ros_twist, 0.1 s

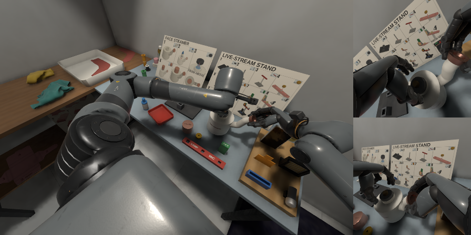R 559 35 962, -15 67 -73, 98 22 0, 26, tips 17 23 123, 25 65 124, 6 66 125, -14 61 121. L 552 155 954, 0 0 -100, -98 -21 0, 71, tips 17 -2 124, 27 -89 125, 6 -91 125, -13 -40 67. Base. Head 42 50. Camera 108 52 1358, 48 43 -76, 67 -74 0

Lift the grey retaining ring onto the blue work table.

right_twist: {linear: {x: 0.000, y: 0.000, z: 0.000}, angular: {x: 0.00, y: 0.00, z: 0.00}}
right_gripper: {position: 0.010}
right_thumb: {thumb_x: 0.000, thumb_y: 0.000, thumb_z: 0.000}
right_index: {index_x: 0.000, index_y: 0.000, index_z: 0.000}
right_middle: {middle_x: 0.000, middle_y: 0.000, middle_z: 0.000}
right_ring: {ring_x: 0.000, ring_y: 0.000, ring_z: 0.000}
left_twist: {linear: {x: 0.000, y: 0.000, z: -0.049}, angular: {x: 0.00, y: 0.00, z: 0.00}}
left_gripper: {position: 0.065}
left_thumb: {thumb_x: 0.000, thumb_y: 0.000, thumb_z: 0.000}
left_index: {index_x: 0.000, index_y: 0.000, index_z: 0.000}
left_middle: {middle_x: 0.000, middle_y: 0.000, middle_z: 0.000}
left_ring: {ring_x: 0.000, ring_y: 0.000, ring_z: 0.000}
cmd_vel: {linear: {x: 0.000, y: 0.000}, angular: {z: 0.00}}
head: {pan: 0.00, tilt: 0.00}
